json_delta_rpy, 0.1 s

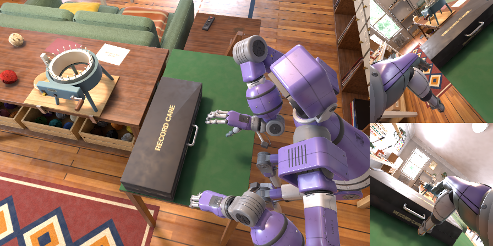R 422 29 169, 67 -4 -74, 74 -5 68, 96, tips 15 -12 123, 21 106 124, 3 106 126, -13 107 121. L 409 354 183, 1 0 -100, -96 27 -1, 96, tips 15 12 123, 21 -106 124, 4 -106 126, -13 -107 122. Base. Camera 415 606 1096, 13 -53 -84, -98 -18 -4

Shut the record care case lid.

{"done": true}
